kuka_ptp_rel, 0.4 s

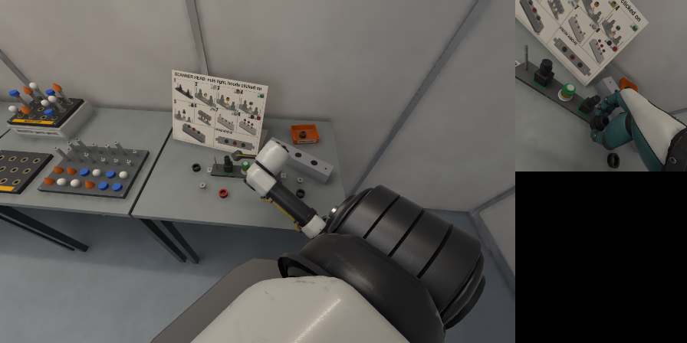R joints -8 23 117 -7 -85 54, 374 -390 927, 0 -1 -100, 68 -73 1, 25, tips 15 25 124, 24 64 126, 6 65 126, -9 41 57, -21 40 52. Torso joints 444. Base. Head -41 53. Camera 46 -54 1539, 45 -40 -80, -66 -75 0

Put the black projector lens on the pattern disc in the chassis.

PTP_REL {A1 15.73, A2 -8.82, A3 -14.46, A4 -6.20, A5 0.80, A6 -7.21}
GRIP(10.3)
SET_ring({ring_x -0.9, ring_y 0.8, ring_z -0.7})
